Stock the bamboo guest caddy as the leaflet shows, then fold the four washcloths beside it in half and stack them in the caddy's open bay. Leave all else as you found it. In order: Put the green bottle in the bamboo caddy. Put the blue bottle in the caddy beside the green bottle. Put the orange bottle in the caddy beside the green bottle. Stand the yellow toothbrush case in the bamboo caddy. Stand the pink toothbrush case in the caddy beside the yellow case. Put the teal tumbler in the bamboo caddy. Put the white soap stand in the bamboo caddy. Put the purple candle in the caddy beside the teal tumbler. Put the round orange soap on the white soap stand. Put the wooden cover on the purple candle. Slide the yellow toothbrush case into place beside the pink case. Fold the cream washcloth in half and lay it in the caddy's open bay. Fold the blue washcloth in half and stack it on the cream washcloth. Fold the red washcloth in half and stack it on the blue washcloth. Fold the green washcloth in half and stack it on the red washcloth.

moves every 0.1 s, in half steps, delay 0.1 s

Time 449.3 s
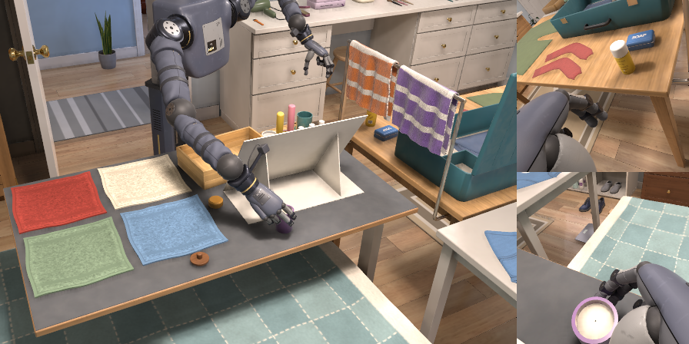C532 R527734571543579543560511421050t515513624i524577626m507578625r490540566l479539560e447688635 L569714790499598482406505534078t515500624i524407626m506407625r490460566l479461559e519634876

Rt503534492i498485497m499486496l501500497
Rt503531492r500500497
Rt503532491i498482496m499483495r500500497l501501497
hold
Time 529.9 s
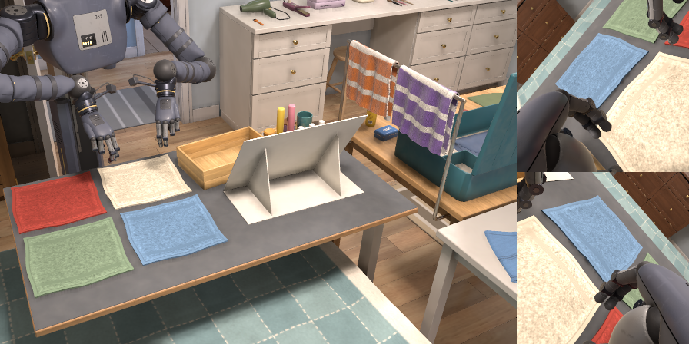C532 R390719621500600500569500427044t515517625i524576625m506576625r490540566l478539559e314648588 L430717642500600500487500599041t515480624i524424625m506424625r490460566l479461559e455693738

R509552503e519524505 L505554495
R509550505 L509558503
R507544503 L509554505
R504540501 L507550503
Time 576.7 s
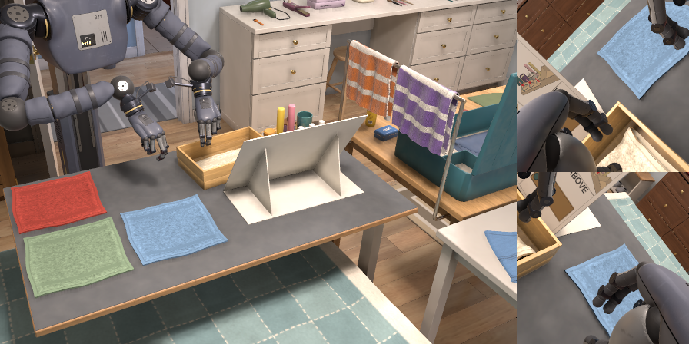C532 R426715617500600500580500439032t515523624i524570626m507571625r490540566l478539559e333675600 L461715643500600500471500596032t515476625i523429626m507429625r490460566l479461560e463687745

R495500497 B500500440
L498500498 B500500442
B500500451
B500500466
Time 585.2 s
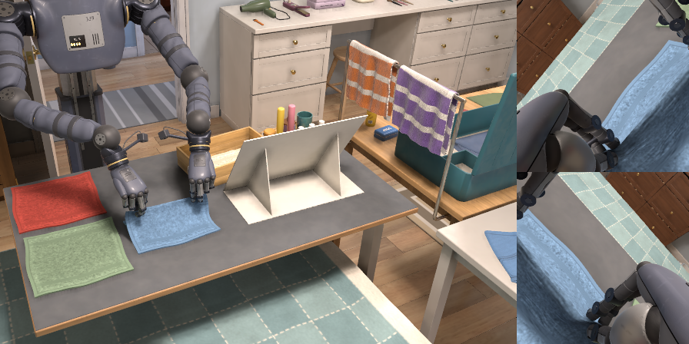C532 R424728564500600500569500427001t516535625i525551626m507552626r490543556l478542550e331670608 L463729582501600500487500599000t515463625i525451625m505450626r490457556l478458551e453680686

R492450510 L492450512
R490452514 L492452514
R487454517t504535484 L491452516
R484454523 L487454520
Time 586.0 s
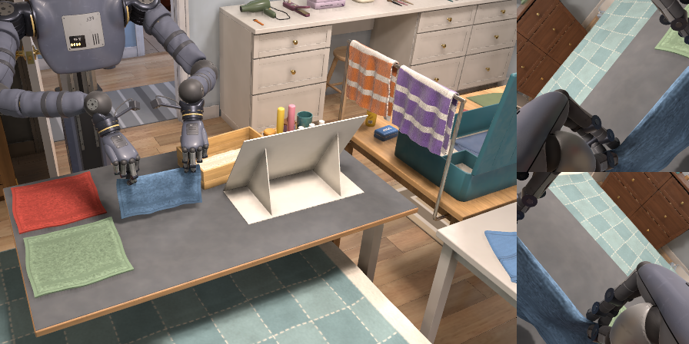C532 R418707573500600499568499427000t515536625i525550626m507552625r490543556l478542550e321665603 L457708591501600499487501599000t515463625i525451625m505450626r490457556l478458551e461678693

R468466548 L470466548
R468468548 L472466548
R468468548502502502500 L470468548500502500500
R470470550 L470470548
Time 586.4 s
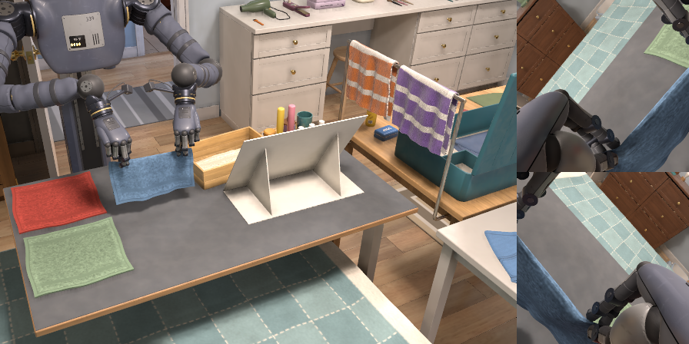C532 R411700584500600499568499426000t515536625i525550626m506551626r490543556l478542550e314664602 L451700601500600500488500599000t515463625i525451625m505450626r490457556l478458551e464679699

R470474550e479490496 L470472550
R468480552e479492496 L470478550502502502500
R466484553500502500500e482498499 L468484552
R467490554 L467488554502502502500
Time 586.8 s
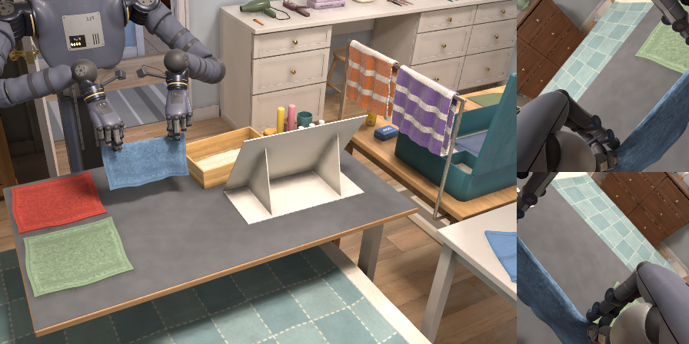C532 R404694595500600500567500426000t515536625i525550626m506551626r490543556l478542550e309663601 L444694612500600499489501599000t515463625i525451625m505450626r490457556l478458551e467679705

R467494556 L469492556502504500500
R468496558502502502500 L467496556
R467496556 L467498556e512502532
R467496556500502502500 L467498556500502502500e509500531
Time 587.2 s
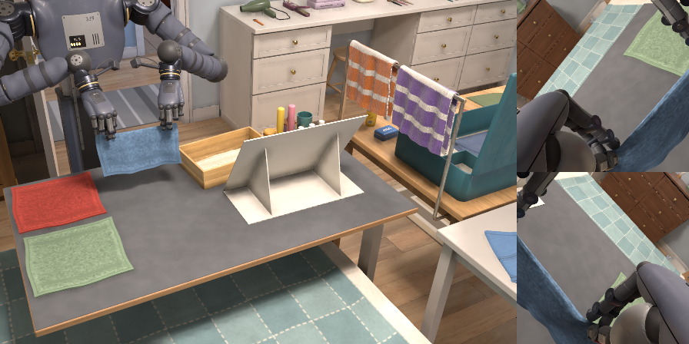C532 R397692608501600500566499425000t515536625i525550626m506551626r490543556l478542550e305664602 L437692624501600500491500600000t515463625i525451625m505450626r490457556l478458551e468681711

R467498556 L469498556
R470498552 L472496550
R475496543500502500500 L475498543502502500500
R481496532 L479498532
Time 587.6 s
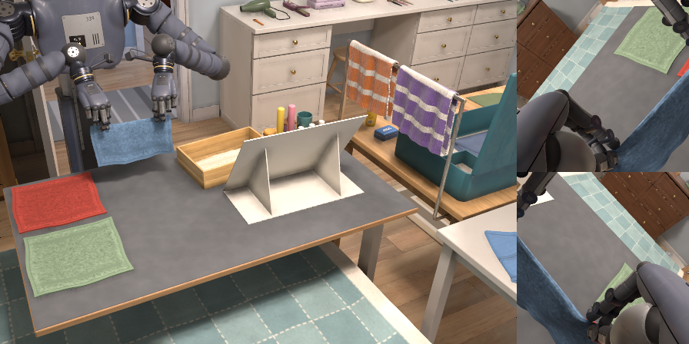C532 R390692620500600500565500424000t515536625i525550626m506551626r490543556l478542550e304666602 L430691636500600499492501600000t515463625i525451625m505450626r490457556l478458551e470681718

R486500523e502496498 L488500522
R492500512e502494498 L494500511500502502500
hold
L500500500
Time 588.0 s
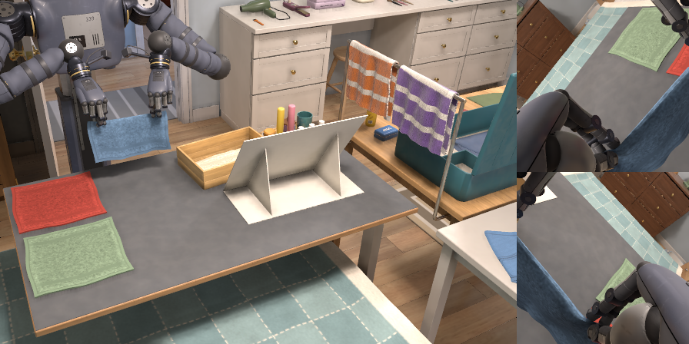C532 R387691625501600500564499423000t515536625i525550626m506551626r490543556l478542550e305666602 L427691641500600500493500600000t515463625i525451625m505450626r490457556l478458551e470682720

hold
hold
R500500500
hold
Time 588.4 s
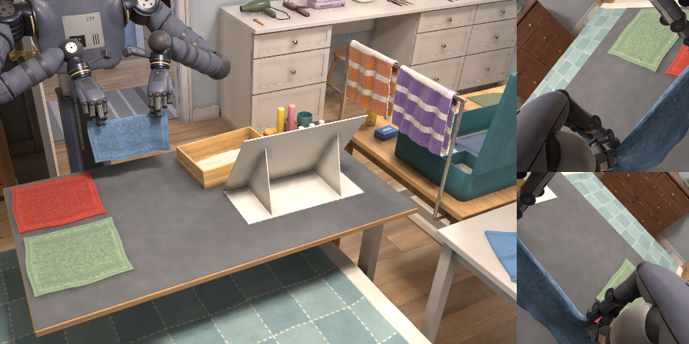C532 R387691625500600500564500423000t515536625i525550626m506551626r490543556l478542550e305666602 L427691641500600500493500600000t515463625i525451625m505450626r490457556l478458551e470682720

hold
hold
B500500502
B500500513
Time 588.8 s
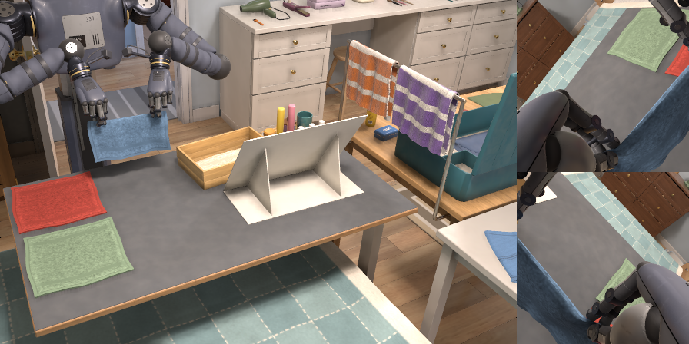C532 R387691625500600500564500423000t515536625i525550626m506551626r490543556l478542550e305666602 L427691641500600500493500600000t515463625i525451625m505450626r490457556l478458551e470682720

B500500530
R502500502 L503500504 B500500547
L505500505 B500500558
B500500562
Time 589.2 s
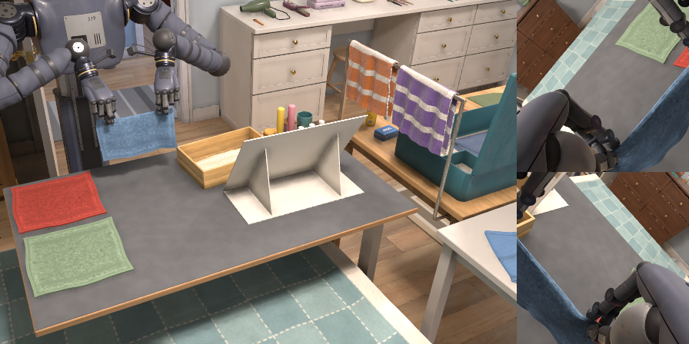C532 R395691628501600500570500429000t515536625i525550626m506551626r490543556l478542550e315666599 L433691648500600500485500599000t515463625i525451625m505450626r490457556l478458551e470682730

R500500502 B500500557
B500500547
B500500531
B500500513
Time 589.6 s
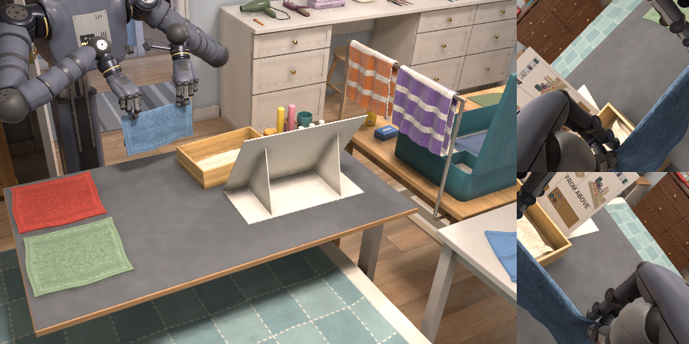C532 R410691639500600500581500442000t515536625i525550626m506551625r490543556l478542550e337667596 L445691664500600500468500595000t515463625i525451625m505450626r490457556l478458551e467682752

R495500497 L497500496
hold
hold
hold
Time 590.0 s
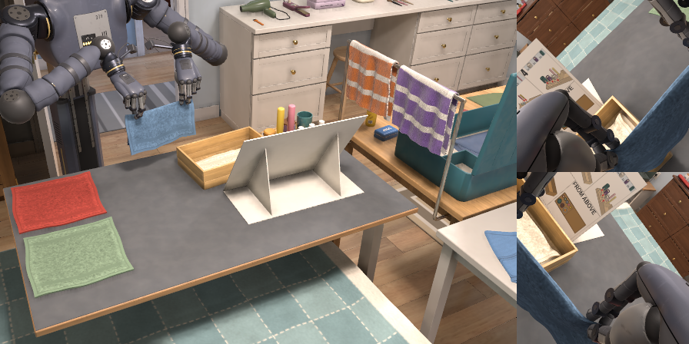C532 R412691640500600500583500444000t515536625i525550626m506551625r490543556l478542550e339667596 L446691666500600500466500594000t515463625i525451625m505450626r490457556l478458551e466682754

L502500502
hold
hold
hold
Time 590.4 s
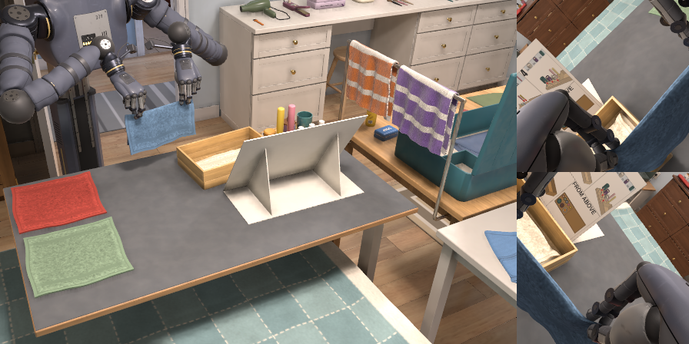C532 R412691640500600500583500444000t515536625i525550626m506551625r490543556l478542550e339667596 L446691666500600500466500594000t515463625i525451625m505450626r490457556l478458551e466682754

hold
R500500502 L500500502
R506500511 L508500511
R514502522500502500500 L516502522500502500500
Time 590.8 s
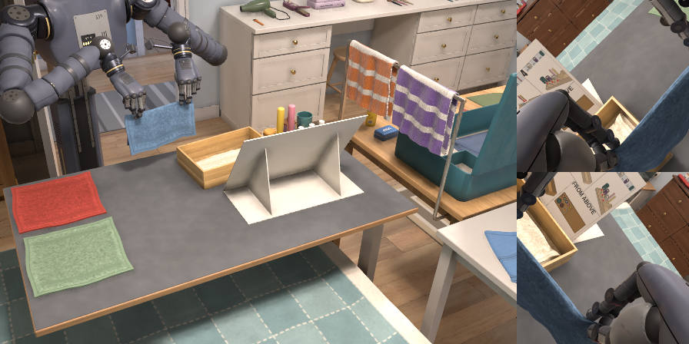C532 R412691640500600500583500444000t515536625i525550626m506551625r490543556l478542550e339667596 L446691666500600500466500594000t515463625i525451625m505450626r490457556l478458551e466682754

R522502535 L526502532
R530502545498502498500 L532502543498504498500
R533502551498504498500e569486523 L537504548498504498500
R534502555498504500500e574462518 L539504552498504498500
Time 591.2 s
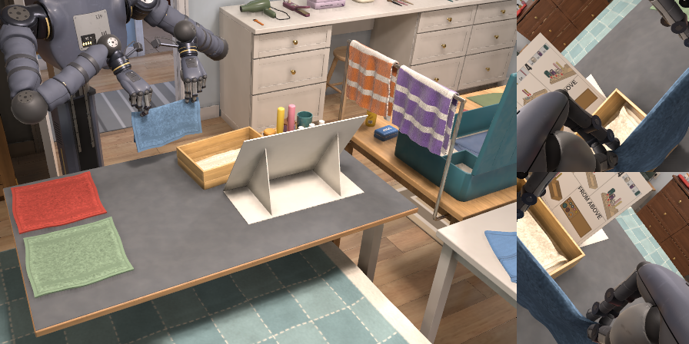C532 R417692647501600500582499443000t515536625i525550626m506551625r490543556l478542550e349669600 L451692672500600499468501595000t515463625i525451625m505450626r490457556l478458551e466679765

R534502555498504500500e574454520 L539504552
R536504555498504498500e574452526 L539504552500504498500
R536506555e568450529 L541504550500504498500
R536506553500502500500e565450535 L541506548498504498500
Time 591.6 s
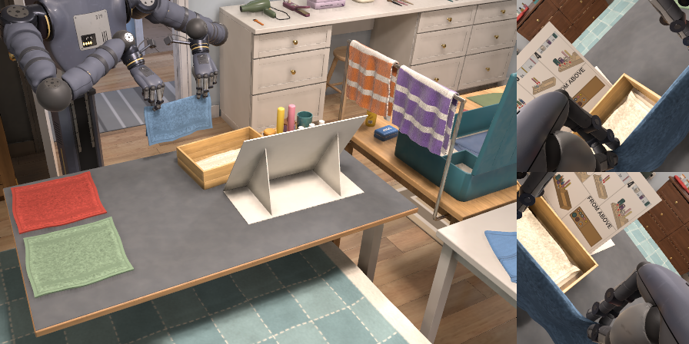C532 R425693659502600498580497440000t515536625i525550626m506551625r490543556l478542550e366659605 L460693684502600498470502595000t515463625i525451625m505450626r490457556l478458551e465670783

R535510547500502500500e555462535 L540512546
R536514542500502498500e545484537 L538516542
R535518539e537502540 L537520538
R536522534500500498500 L538522534498500500500
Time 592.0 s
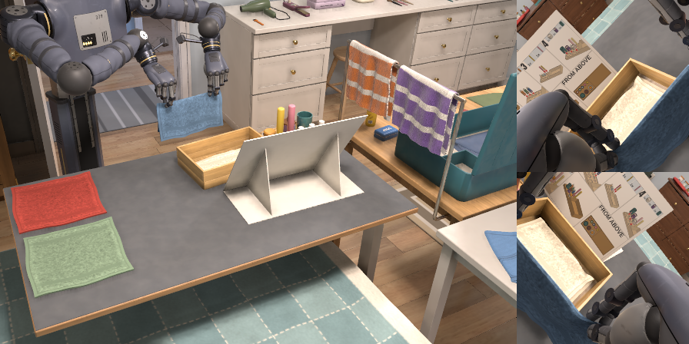C532 R433695669502600497579496438000t515536625i525550626m506551626r490543556l478542550e378652613 L468695694502600497472504596000t515463625i525451625m505450626r490457556l478458551e462656798

R536526534e525524540 L538524532
R534526533498498500500e521528537 L536526530500500498500
R526530524498498498500e515520530 L528530523500500498500
R519534513e507518519 L519534513498500498500
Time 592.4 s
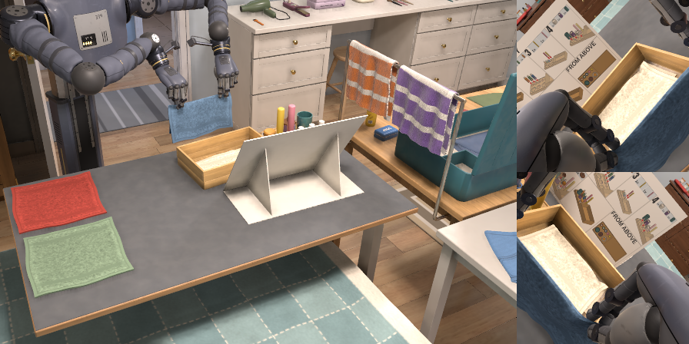C532 R441700677502600496579495439000t515536625i525550626m506551626r490543556l478542550e384656622 L477700701503600496472504596000t515463625i525451625m505450626r490457556l478458551e460640805

R509536503500500498500e496532511 L509534505
R504534499e489540508 L506532499498500498500
R502526498e489532504 L502524500
R500518498 L500516500
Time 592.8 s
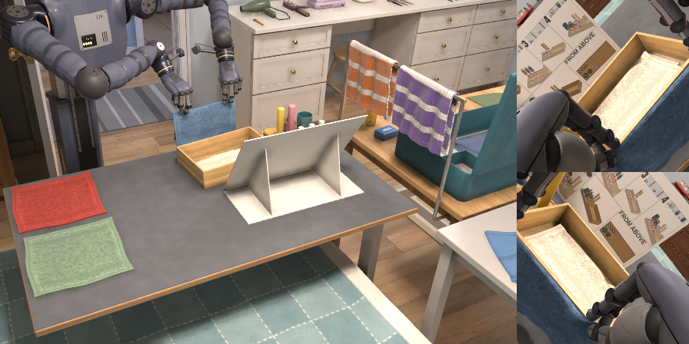C532 R444708679504600495579494439000t515536625i525550626m506551626r490543556l478542550e384662625 L479708702504600495473506596000t515463625i525451625m505450626r490457556l478458551e460641805

L500508500
hold
hold
R500500500498500500500
